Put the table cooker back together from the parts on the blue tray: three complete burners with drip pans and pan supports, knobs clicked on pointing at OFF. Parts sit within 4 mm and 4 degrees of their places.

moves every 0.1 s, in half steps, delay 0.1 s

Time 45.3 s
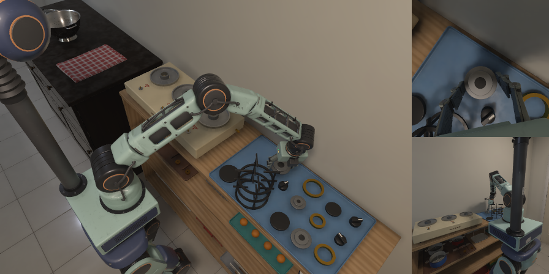C549 R584736420500596530600500502082e509625398

R500500500500500500490
hold
hold
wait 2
R500486500
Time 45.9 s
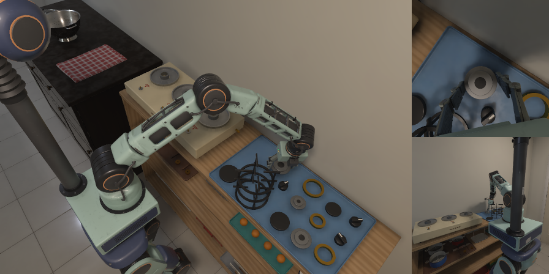C549 R584736420500595530600500501082e509625398

R501468502
R501448508500502500500
R498438516500504500500
R487438530500506500500
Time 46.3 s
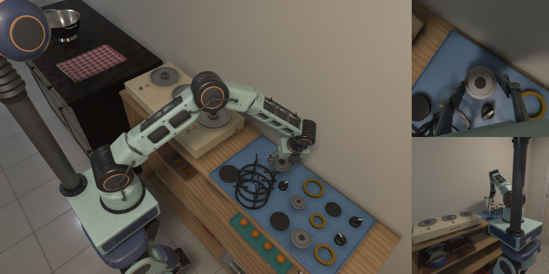C549 R584729422500596530600500500082e505621398

R469444544500506500500
R452450559500508500500e448456530
R439452569500510500500e438454534
R432460569500510500500e436456528
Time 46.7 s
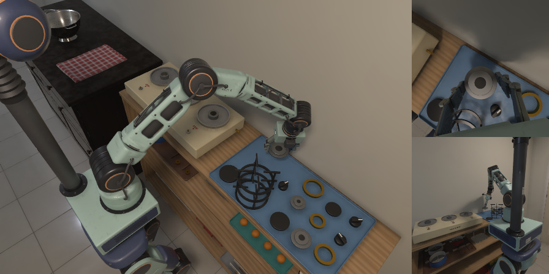C549 R576717432502595530600500495082e494611404

R428466569501510502500
R426470570501510502500
R425472573498510501500
R426476570498510501500
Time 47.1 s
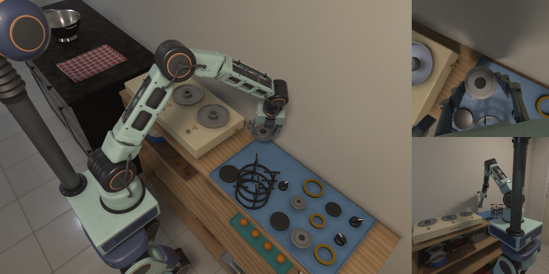C549 R560709448504595529599500486082e479602408

R424478571501510502500
R422480572501510502500
R422482572501512502500
R424486571500512500500e443486519
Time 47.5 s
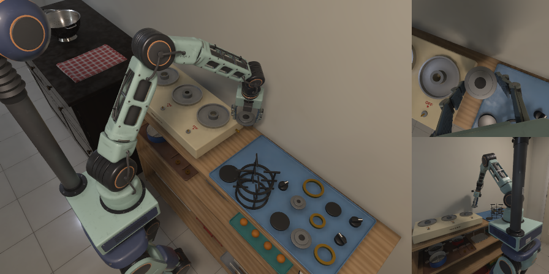C549 R543705464506596529598501478082e467597410

R424486571500510500500e443490519
R422488572501510502500
R422490572501512502500
R421492574502512499500
